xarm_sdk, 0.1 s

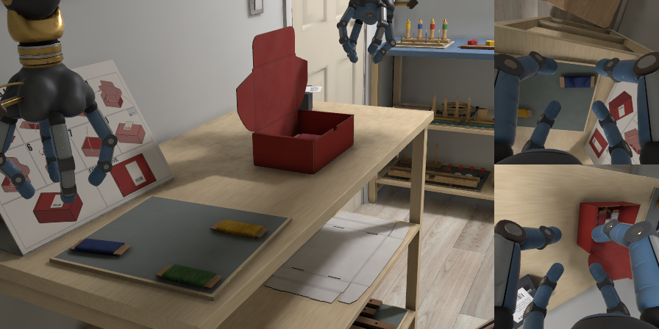R 490 -311 211, -4 57 -82, 66 63 41, 66, tips 0 -43 179, 43 -1 179, 0 43 179, -43 0 179. L 615 655 165, 0 0 -100, 56 83 0, 79, tips 0 50 178, 50 0 179, 0 -49 179, -49 0 179. Base. Camera -83 1254 485, 49 -81 -33, -86 -51 -5
right.set_servo_cartesian([490.1, -311.3, 210.9, 153.6, -23.8, 144.9])
right.set_gripper_position(286)
right.move_thumb(0.0, -42.5, 178.8)
right.move_index(42.9, -0.5, 179.1)
right.move_middle(0.3, 42.9, 178.9)
right.move_ring(-43.0, -0.2, 179.0)
left.set_servo_cartesian([615.1, 655.2, 164.6, -179.9, 0.1, 146.2])
left.set_gripper_position(345)
left.move_thumb(0.0, 49.5, 178.3)
left.move_index(49.6, 0.3, 179.0)
left.move_middle(0.4, -49.4, 178.9)
left.move_ring(-49.5, 0.1, 178.9)
base.move(0.0, 0.0, 0.0)

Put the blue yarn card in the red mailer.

right.set_servo_cartesian([490.0, -311.5, 210.9, 153.6, -23.8, 144.9])
right.set_gripper_position(287)
right.move_thumb(0.0, -42.4, 178.8)
right.move_index(42.6, -0.6, 179.0)
right.move_middle(0.3, 43.1, 179.0)
right.move_ring(-43.0, -0.3, 179.1)
left.set_servo_cartesian([616.4, 650.0, 158.2, -179.9, 0.0, 146.2])
left.set_gripper_position(348)
left.move_thumb(0.0, 49.6, 178.3)
left.move_index(50.0, 0.2, 178.6)
left.move_middle(0.3, -49.7, 178.5)
left.move_ring(-49.4, 0.2, 178.5)
base.move(0.2, -0.1, 0.0)
